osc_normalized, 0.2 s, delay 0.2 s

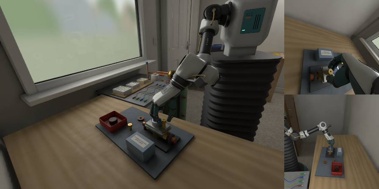R 539 -390 114, -1 0 -100, 41 -91 0, 21, tips 15 29 124, 24 65 125, 6 65 125, -10 41 60, -22 40 55. Base. Camera 962 -325 412, -87 -30 -40, -29 95 -8

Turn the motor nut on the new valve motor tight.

[-0.002, -0.005, -0.001, -0.004, 0.004, 0.638, 0.56, 0.000, 0.000, 0.000, -0.007, 0.001, 0.004, 0.000, 0.000, 0.000, -0.001, 0.006, 0.013, 0.004, -0.005, 0.017, 0.000, 0.000, 0.000]
